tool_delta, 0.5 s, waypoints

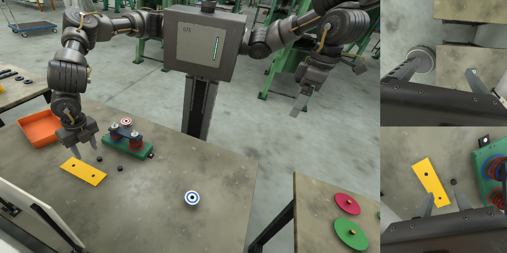R -324 529 440, 0 100 0, 58 0 81, 49. L 353 274 462, 0 100 0, -54 0 -84, 110. Base. Camera 612, 6 65 76, 100 -10 0

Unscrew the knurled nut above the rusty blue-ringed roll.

R520630446499500572500 L500500500 B500500500
